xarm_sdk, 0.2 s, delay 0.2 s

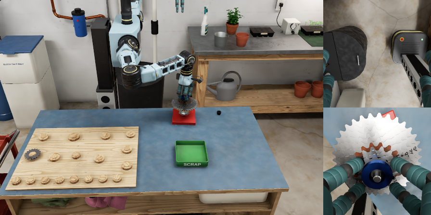R 386 -364 156, 0 0 -100, -42 -91 0, 32, tips 18 -24 131, 19 24 131, -19 24 131, -19 -24 131. L 382 422 398, 0 0 -100, 0 -100 0, 112, tips 19 66 131, 19 -66 131, -19 -66 131, -19 66 131. Base. Camera 262 -1739 1031, 0 82 -57, 100 0 0
right.set_servo_cartesian([385.5, -364.2, 156.3, 180.0, 0.1, -25.1])
right.set_gripper_position(240)
right.move_thumb(18.3, -23.9, 130.7)
right.move_index(18.6, 23.9, 131.2)
right.move_middle(-18.6, 24.1, 131.0)
right.move_ring(-18.6, -24.0, 130.6)
left.set_servo_cartesian([382.4, 421.6, 397.8, 179.9, 0.1, 0.1])
left.set_gripper_position(850)
left.move_thumb(18.6, 66.1, 131.1)
left.move_index(18.6, -66.1, 131.0)
left.move_middle(-18.6, -66.1, 131.0)
left.move_ring(-18.6, 66.1, 131.0)
base.move(0.0, 0.0, 0.0)

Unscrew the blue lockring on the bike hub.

right.set_servo_cartesian([385.7, -364.3, 156.7, 179.9, 0.2, -19.1])
right.set_gripper_position(136)
right.move_thumb(18.3, -17.1, 130.7)
right.move_index(18.6, 15.8, 131.2)
right.move_middle(-18.6, 16.0, 131.0)
right.move_ring(-18.6, -17.5, 130.6)
left.set_servo_cartesian([382.4, 421.7, 397.8, 179.9, 0.1, 0.1])
